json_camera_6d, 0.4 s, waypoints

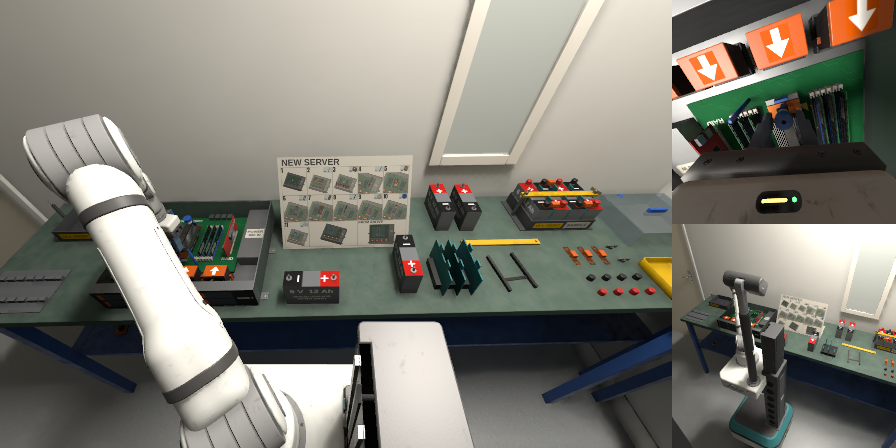R -499 68 853, 0 70 72, -98 -13 12, 32. Base. Head -90 46. Camera 737, 0 -70 -72
{"arm": {"position": [-0.499, 0.068, 0.853], "rotation": [-0.178, 0.704, -0.688, -0.984, -0.128, 0.124], "gripper": 0.032}, "base": [0.000, 0.000, 0.000], "head": [-1.569, 0.800]}

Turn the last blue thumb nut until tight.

{"arm": {"position": [-0.500, 0.069, 0.852], "rotation": [0.502, 0.616, -0.607, -0.865, 0.368, -0.342], "gripper": 0.021}, "base": [0.000, 0.000, 0.000], "head": [-1.568, 0.800]}
